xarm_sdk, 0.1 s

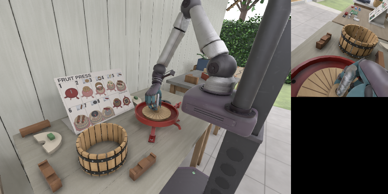R 305 97 877, -38 3 -93, 0 100 3, 26, tips 15 28 124, 21 68 125, 4 70 126, -12 63 122, -28 65 109. Base. Camera -70 662 1233, 58 -70 -41, -75 -66 6
arm.set_servo_cartesian([305.3, 97.3, 876.6, 178.2, -22.1, -179.1])
arm.set_gripper_position(230)
arm.move_thumb(15.3, 27.9, 123.9)
arm.move_index(21.3, 68.0, 125.5)
arm.move_middle(3.5, 69.7, 125.7)
arm.move_ring(-12.4, 62.7, 121.8)
arm.move_little(-27.9, 64.5, 109.5)
base.move(0.0, 0.0, 0.0)

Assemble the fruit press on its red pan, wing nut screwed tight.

arm.set_servo_cartesian([305.1, 97.3, 876.7, 178.2, -22.1, -179.1])
arm.set_gripper_position(267)
arm.move_thumb(15.3, 24.9, 123.9)
arm.move_index(21.3, 71.0, 125.5)
arm.move_middle(3.5, 72.7, 125.7)
arm.move_ring(-12.4, 66.7, 121.8)
arm.move_little(-28.0, 68.5, 109.5)
